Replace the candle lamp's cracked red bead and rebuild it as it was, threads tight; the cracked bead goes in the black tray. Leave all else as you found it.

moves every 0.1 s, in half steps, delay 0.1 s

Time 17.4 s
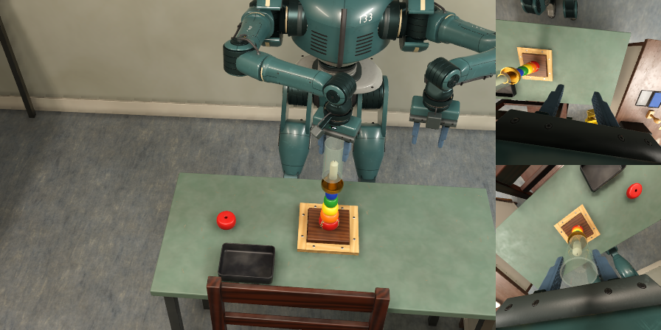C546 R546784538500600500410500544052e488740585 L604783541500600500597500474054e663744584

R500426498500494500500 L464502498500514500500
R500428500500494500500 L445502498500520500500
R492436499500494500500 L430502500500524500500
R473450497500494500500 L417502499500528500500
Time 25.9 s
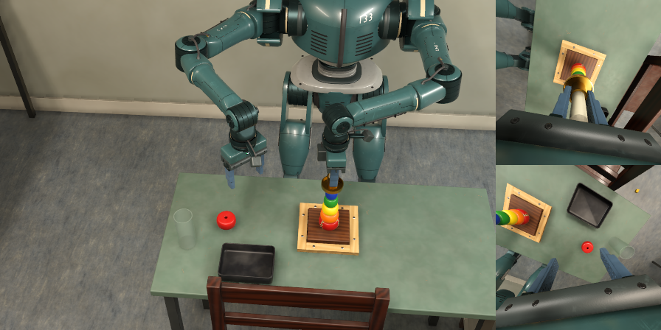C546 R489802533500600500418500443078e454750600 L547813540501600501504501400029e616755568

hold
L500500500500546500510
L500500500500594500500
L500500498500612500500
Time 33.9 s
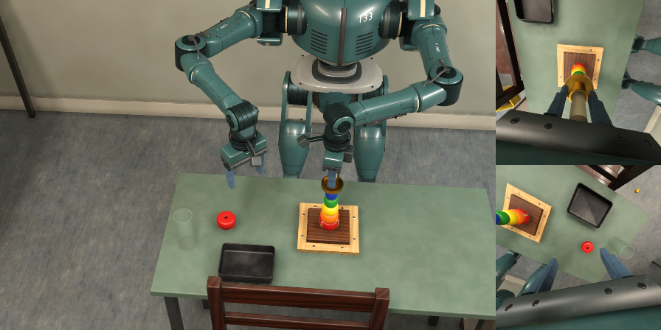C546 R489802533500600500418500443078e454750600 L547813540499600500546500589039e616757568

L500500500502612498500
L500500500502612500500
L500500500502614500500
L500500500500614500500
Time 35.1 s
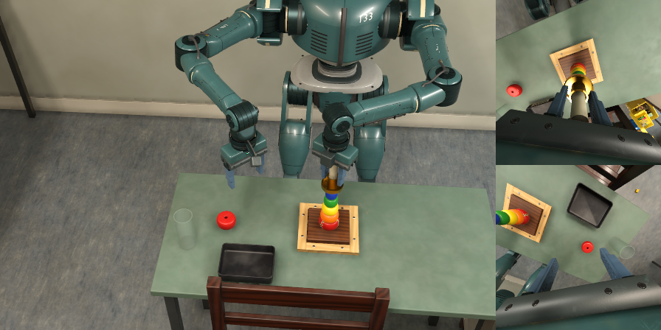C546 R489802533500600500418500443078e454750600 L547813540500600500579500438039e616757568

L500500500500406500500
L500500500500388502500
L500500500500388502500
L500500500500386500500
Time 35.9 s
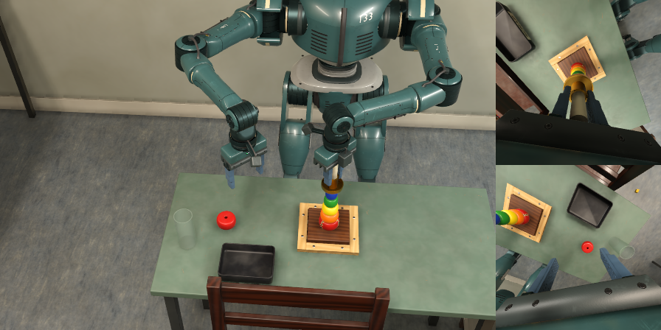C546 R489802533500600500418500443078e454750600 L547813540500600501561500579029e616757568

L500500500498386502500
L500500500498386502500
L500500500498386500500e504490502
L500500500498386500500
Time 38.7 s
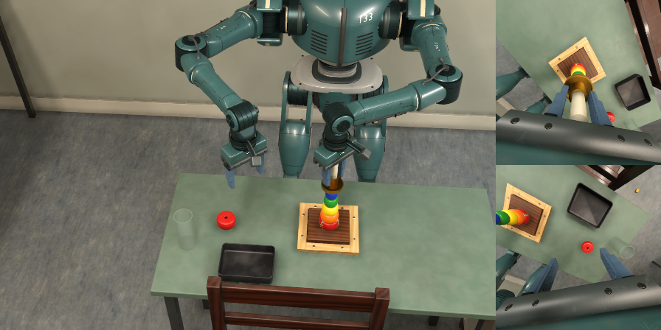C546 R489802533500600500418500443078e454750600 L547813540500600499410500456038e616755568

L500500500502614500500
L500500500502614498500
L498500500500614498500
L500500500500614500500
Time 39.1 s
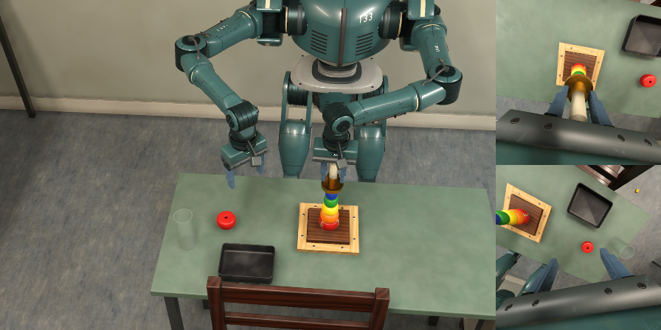C546 R489802533500600500418500443078e454750600 L547812540500600500407500537038e616756568

L500500500500614500500
L500500500500612500500
L500500500502614500500
L500500500502614498500
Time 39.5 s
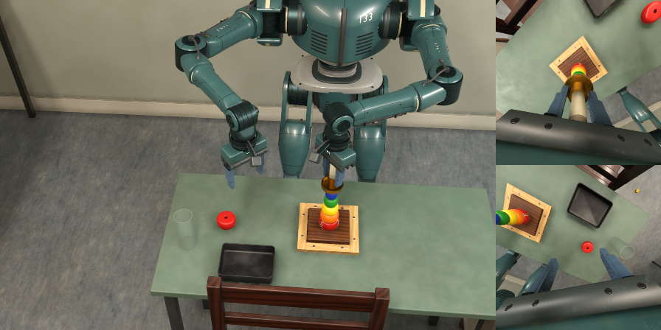C546 R489802533500600500418500443078e454750600 L547813540499600500455500589038e616756568

L500500500500614500500
L500500500500612500500
L500500500500614500500
L500500500500614498500
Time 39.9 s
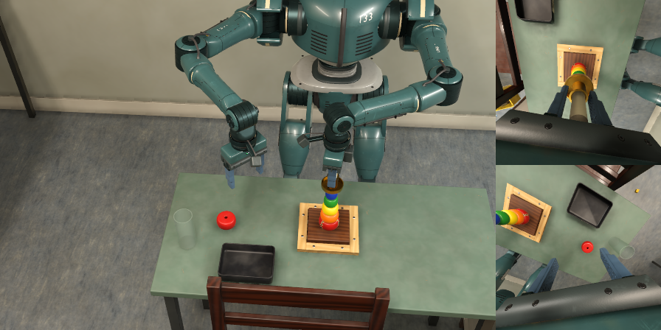C546 R489802533500600500418500443078e454750600 L547813540499600500546500589038e616757568

L500500500500614498500
L500500500502614500500
L500500500502614500500
L500500500500612500500
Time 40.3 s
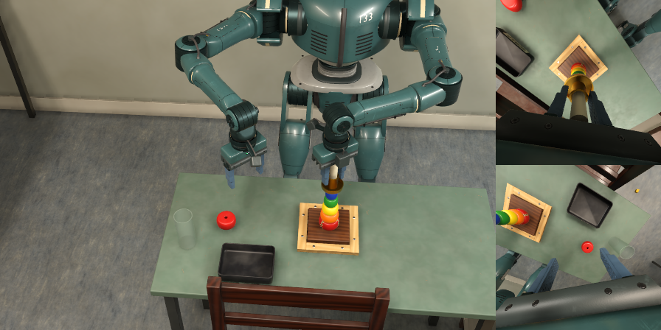C546 R489802533500600500418500443078e454750600 L547813540500600501597500526038e616757568

L500500500500612498500
L500500500500614498500
L500500500500606500500
L500500500502568500500
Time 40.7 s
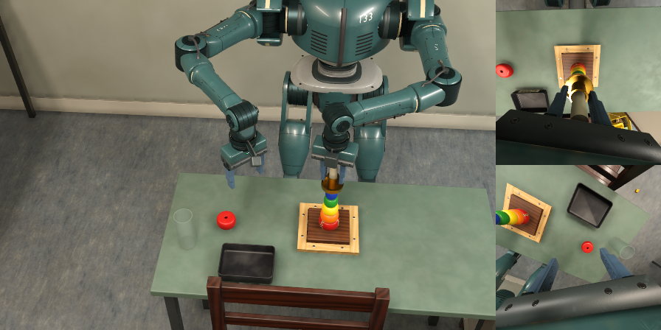C546 R489802533500600500418500443078e454750600 L547813540500600500589500455038e616757568

hold
L500500500500504500500
hold
hold
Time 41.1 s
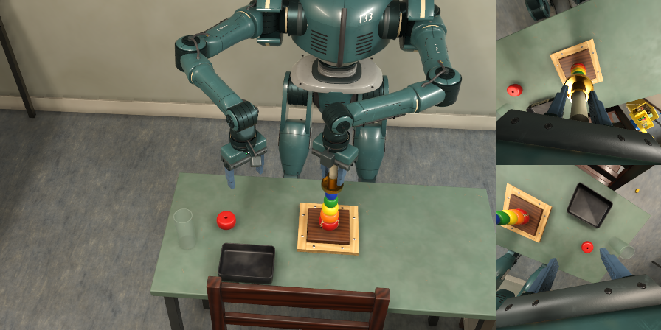C546 R489802533500600500418500443078e454750600 L547813540500600500579500438038e616757568

L500500500500454500484
L500500500500406500500
L500500500500388500500
L500500500498386500500
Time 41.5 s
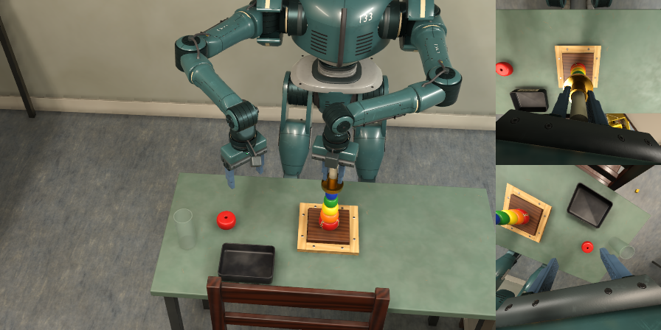C546 R489802533500600500418500443078e454750600 L547812540500600501597500477030e616757568

L500500500498386500500
L500500500498386500500
L500500500500386502490
L500500500498386502500
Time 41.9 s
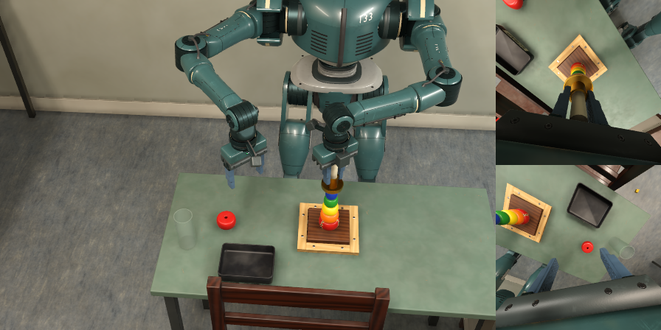C546 R489802533500600500418500443078e454750600 L547812540500600500583500556029e616757568

L500500500498386500500
L500500500498386500500e500494500
L500500500498386502500
L500500500498388502500
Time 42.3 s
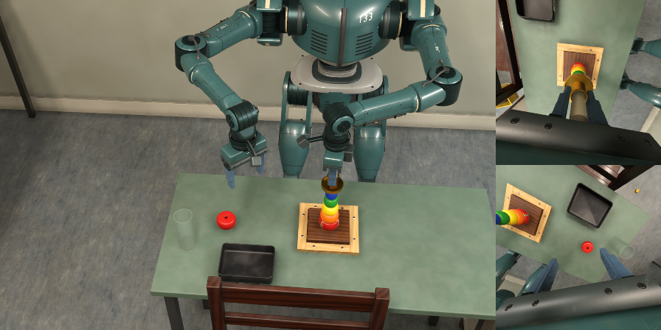C546 R489802533500600500418500443078e454750600 L547812540500600501513500599029e616757568

L500500500498386500500
L500500500498386500500
L500500498498386500500
L500500498498386500500
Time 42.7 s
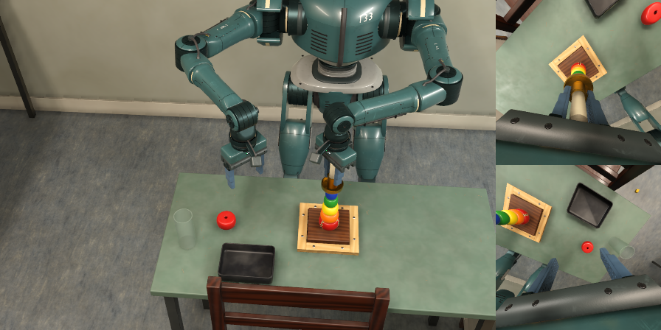C546 R489802533500600500418500443078e454750600 L547812540500600500428499570029e616756568

L500500498498386500500
L500500498498386500500
L500500500498386500500e498488500
L500500500498386500500
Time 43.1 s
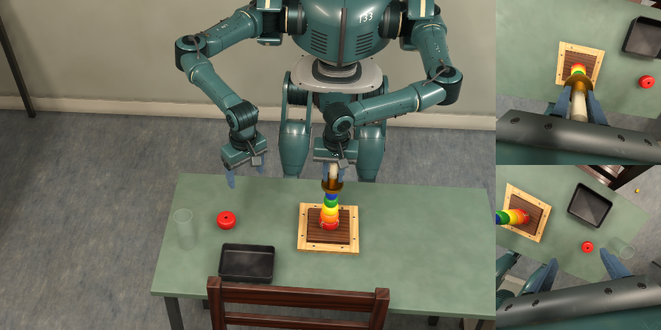C546 R489802533500600500418500443078e454750600 L547812540500600500400500494029e616755568

L500500500498386500500
L500500500500386500500
L500500498500388500500
L500500500498386500500
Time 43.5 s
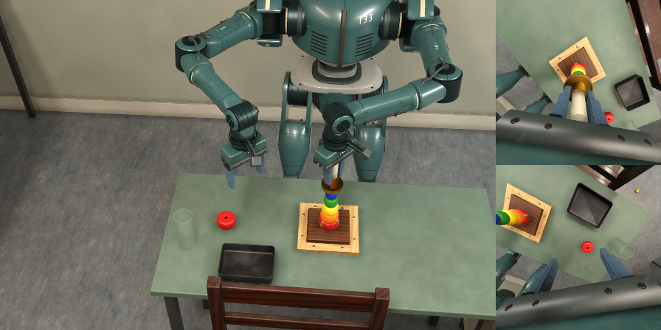C546 R489802533500600500418500443078e454750600 L547812540500600500438500422029e616754568

L500500500498386500500
L500500500500392500500
L500500500500432500500
L500500500498474500500
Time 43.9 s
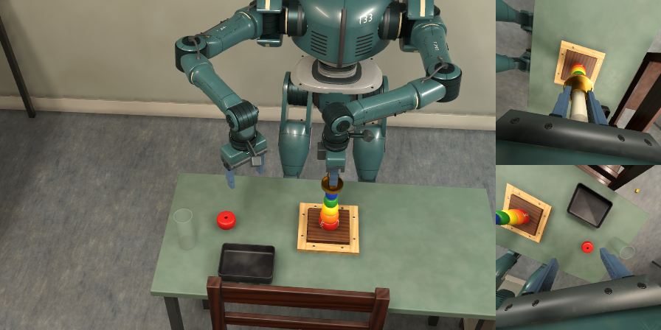C546 R489802533500600500418500443078e454751600 L547812540501600501500500400029e616754568

hold
hold
L500500500500546500510
L500500498500594500509
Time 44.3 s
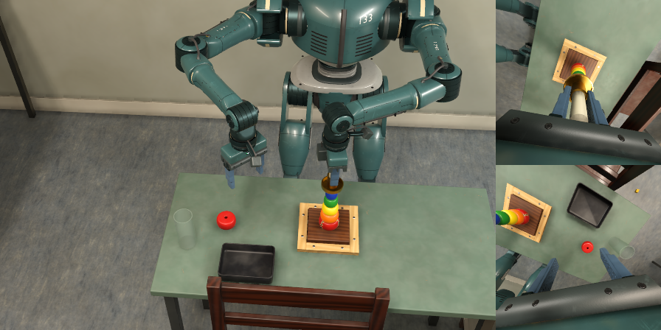C546 R489802533500600500418500443078e454751600 L547812540501600500502500400029e616754568

L500500500500612500500
L500500500500612500500
L500500500500614500500
L500500500500614500500
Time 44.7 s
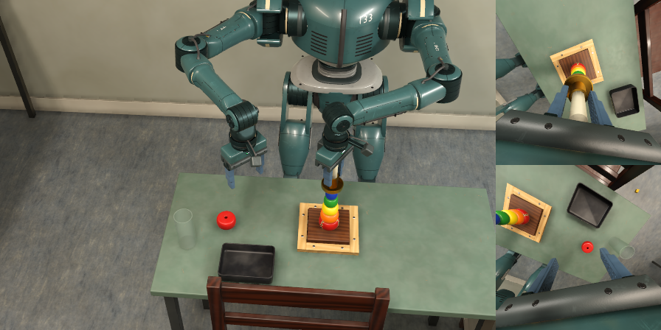C546 R489802533500600500418500443078e454751600 L547812540500600500422500438038e616755568

L500500500500614500500
L500500500500614500500
L500500500500614498500
L500500500500614498500
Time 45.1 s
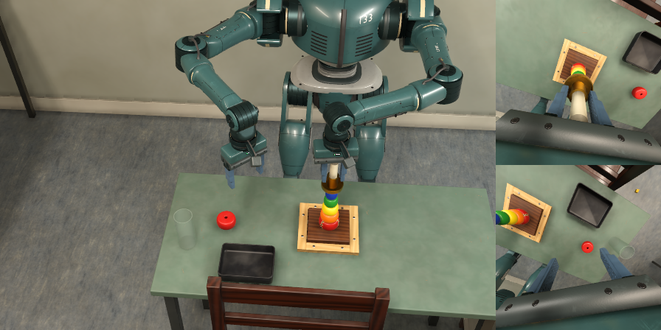C546 R489802533500600500418500443078e454751600 L547812540500600500401500517038e616755568

L498500500500614500500
L500500500502612500500
L500500500502614500500
L500500500500614500500
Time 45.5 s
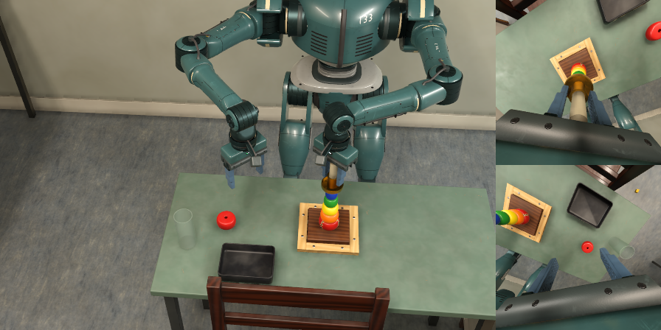C546 R489802533500600500418500443078e454751600 L547812540500600500446500584038e616756568

L500500500500614500500
L500500500500612498500
L500500500500614498500
L500500500502614500500
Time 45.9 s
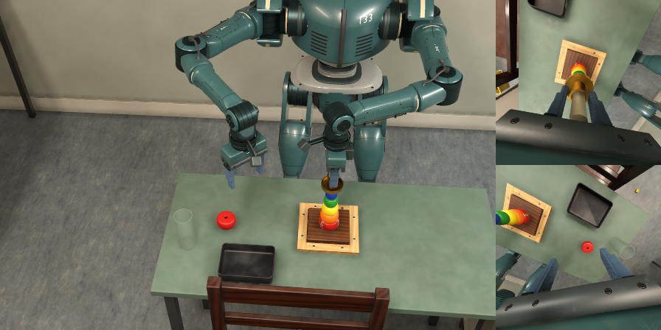C546 R489802533500600500418500443078e454751600 L547812540500600500526500597038e616757568

L500500500502614500500
L500502500500612500500
L500502500500614500500
L500500500500614498500
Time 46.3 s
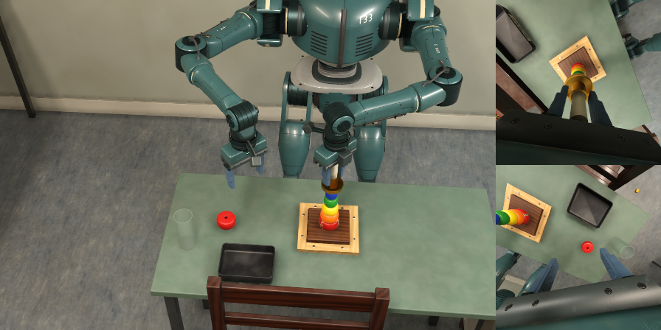C546 R489802533500600500418500443078e454751600 L547812540499600500584500555038e616757568

L500498500500614498500
L500500500500614500500
L500500500502614500500
L500500500502604498500
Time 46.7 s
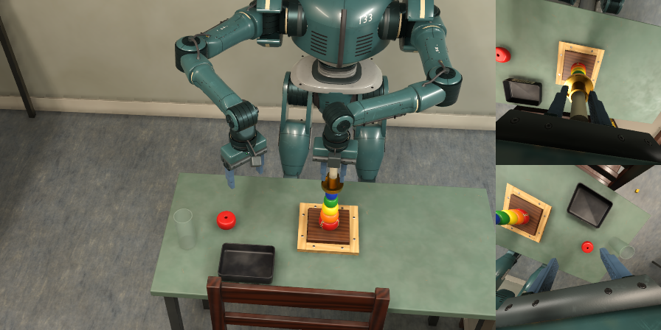C546 R489802533500600500418500443078e454751600 L547812540500600500597500474038e616757568

L500500500500566500500
L500500500500526500500
hold
hold
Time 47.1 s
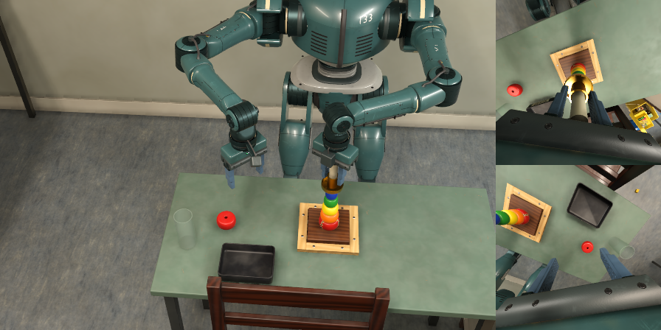C546 R489802533500600500418500443078e454751600 L547812540500600501579500438038e616757568

L500500500500454500484
L500500500498408500500
L500500500498386500500
L500500500500386500500
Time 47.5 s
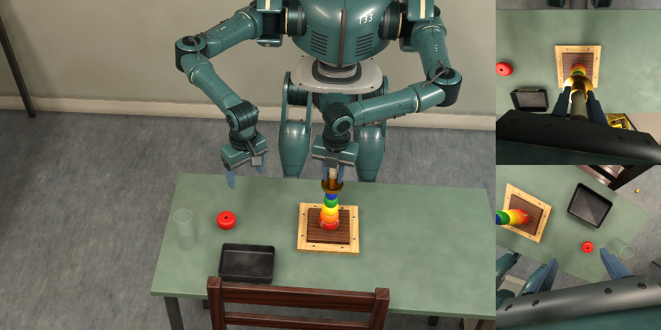C546 R489802533500600500418500443078e454751600 L547812540500600500599500487029e616757568

L500500500500386500500
L500500500498386500491
L500500500498386500500
L500500500498386500500e500490500
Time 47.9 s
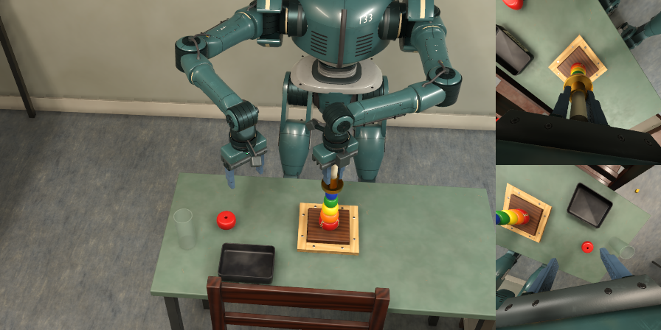C546 R489802533500600500418500443078e454751600 L547812540500600501576500565029e616757568

L500500500498386500500
L500500500498386500500
L500500500498386500500
L500500500498386500500
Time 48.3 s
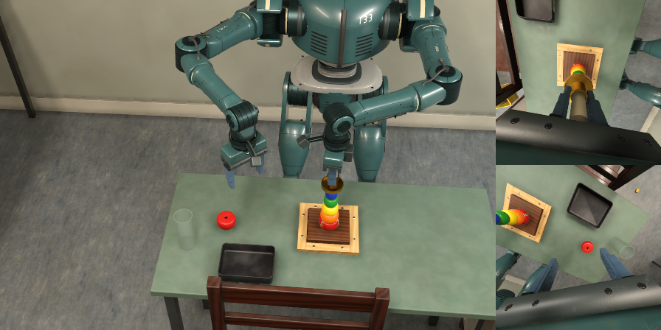C546 R489802533500600500418500443078e454751600 L547812540500600501503499600028e616756568

L500500500498386500500
L500500500498388500500
L500500500496386500500
L500500498498386498500
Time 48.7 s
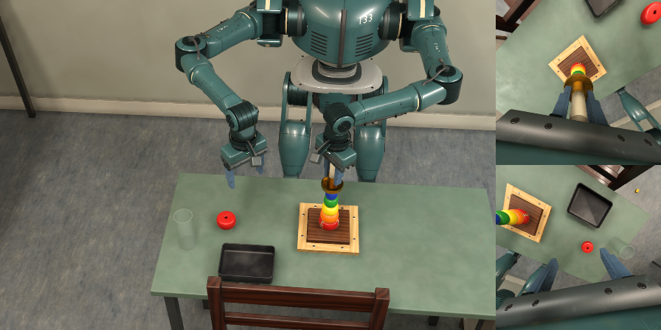C546 R489802533500600500418500443078e454751600 L547812540499600500428499570029e616756568

L500500500498386498500
L500500500498386500500
L500500500498386500500
L500500500498386500500
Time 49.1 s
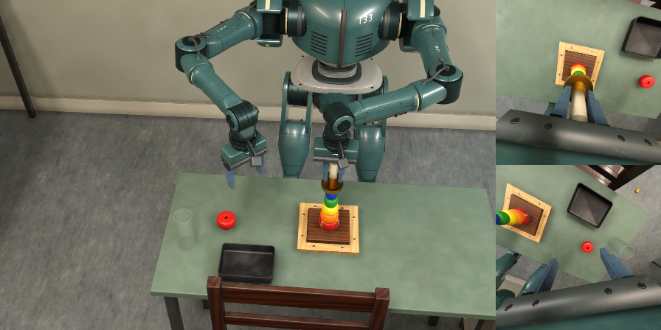C546 R489802533500600500418500443078e454751600 L547812540500600500400500504028e616755568

L500498500498386500500
L500498500498386500500
L500498500498386500500
L500496500498386500500
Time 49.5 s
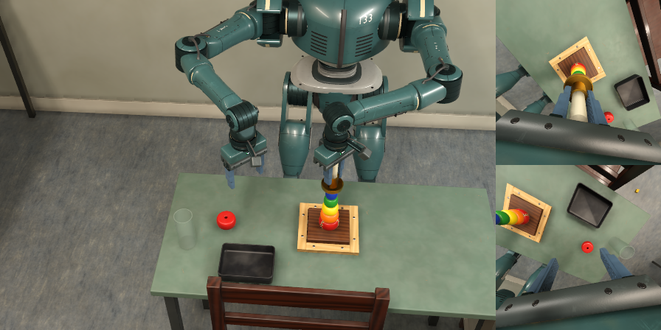C546 R489802533500600500418500443078e454751600 L547812540500600500430500429028e616755568

L500496500500386500500
L500498500500394500500
L500500500500434500500
L500498500500474500500
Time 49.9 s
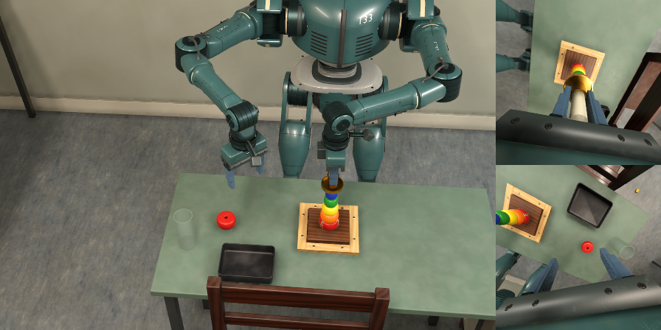C546 R489802533500600500418500443078e454751600 L547812540501600500503500400028e616754568

hold
hold
R514500502500498500500 L500478500500514500500
R532500502500494500500 L504458502500526500500
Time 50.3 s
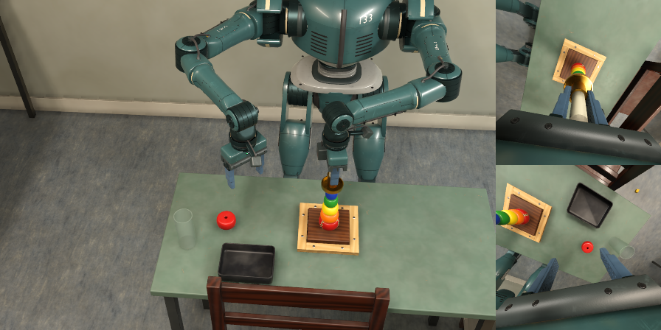C546 R490802533500600500418500443078e454751599 L547810540501600500501500400028e616753568

R555500506500488500500 L517456512500534500500
R571500506500486500500 L535468526500542500500
R583498509500484500500 L557488544500552500500
R592498510500482500500 L576504554500560500500
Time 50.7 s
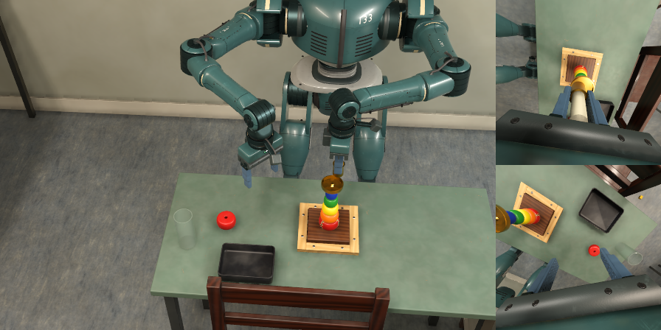C546 R504802534500600500424500435078e460750595 L554804545500600499471499404028e625750569

R594500510500480500500 L581522559502566500500
R596500510500480500500 L577536558502570498500
R593500508500480500500 L570552553502572498500
R593500508500482500500 L563566545502572498500
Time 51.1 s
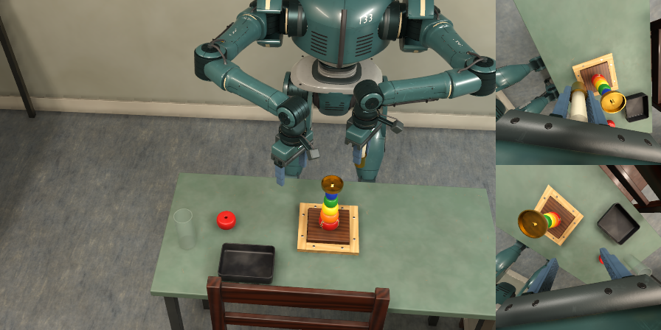C546 R522802536500600500433500426078e467750590 L568809556500600499433499426028e639752571

R591500508500482500500e560492475 L555582538502574498500
R585502509500482498500 L544594533500574500500
R569508506500486498500 L535606526500572500500
R551518504500490500500 L526614519500570498500
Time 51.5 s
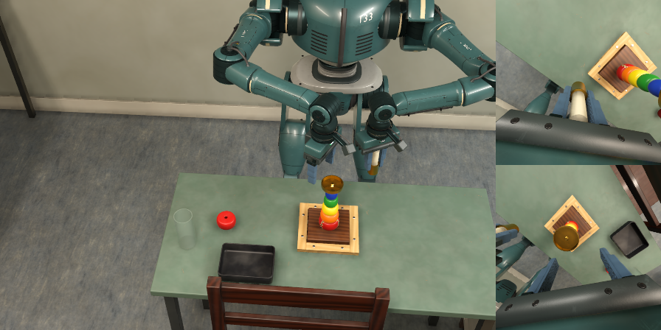C546 R542803538500600500444500417078e482749584 L580830564500600499403500478028e653763577

R528524503500494500500 L520614514500566498500
R512528503 L515608510500558500500e501540506
R504518500 L511584507500538500500
L504558504500518500500
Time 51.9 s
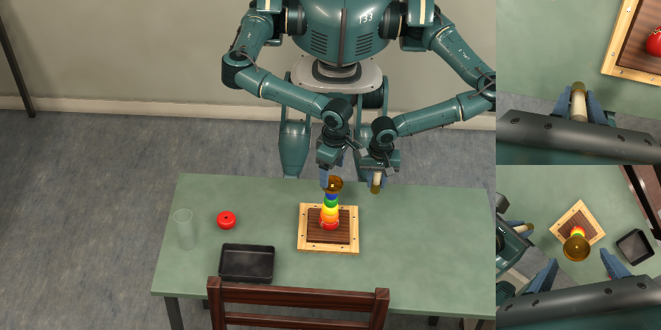C546 R546807538500600500446500416078e485751583 L583851567500600500401500516028e654771578

R500500500 L502528502500506500500
L500508500
hold
hold
hold
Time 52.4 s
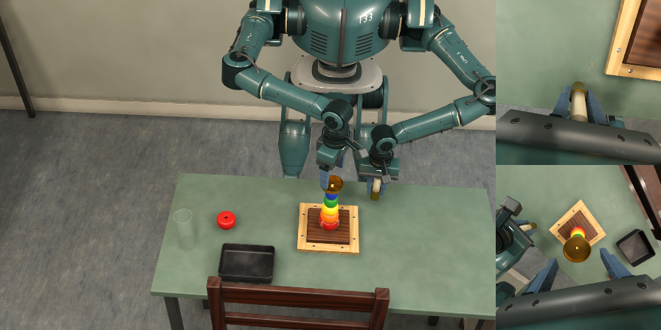C546 R546808538500600500446500416078e486752583 L584856567500600499402500521028e653774578

R500510500 L500512500
R502522502 L500526502
R504534502 L500528502
R504536502 L500520502
R502530500 L500510502
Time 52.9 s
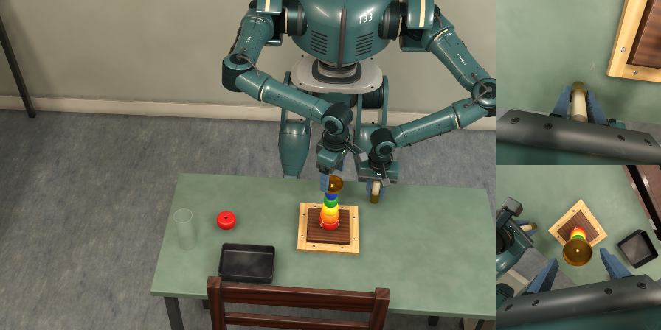C546 R547813539500600500446500416078e486755583 L584861567500600499402500521028e652777578

R502522500
R500512498
hold
hold
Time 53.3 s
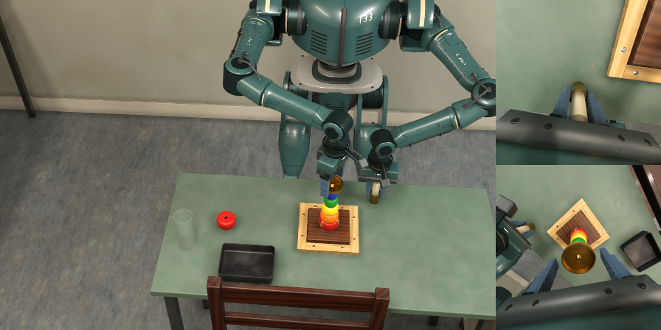C546 R547817539500600500446500416078e486757583 L584861567500600499402500521028e652777578

hold
L500500500
hold
R500500500
hold
R500500500500500500474 L500500500500500500522
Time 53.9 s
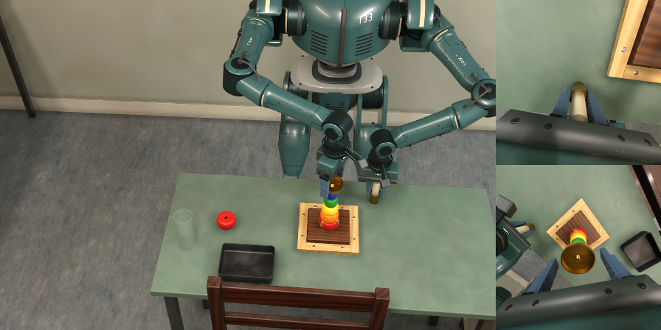C546 R547817538500600500446500416078e486757583 L584861567500600500402500521028e652777578

hold
hold
hold
hold
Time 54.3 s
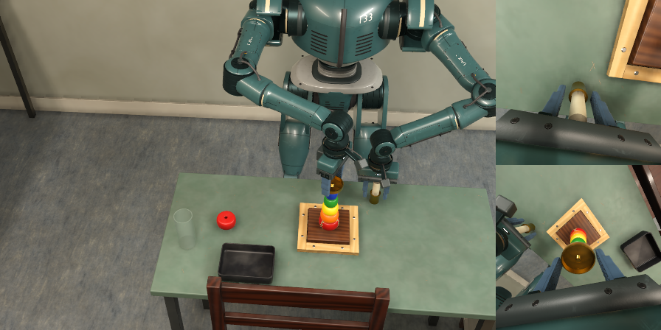C546 R547817538500600500446500416060e486757583 L584861567500600500402500521050e652777578

hold
R500492500 L500496500500508500500
R500472500500504500490 L500486500500526500500
R496454502500508500500 L500472502500544500500
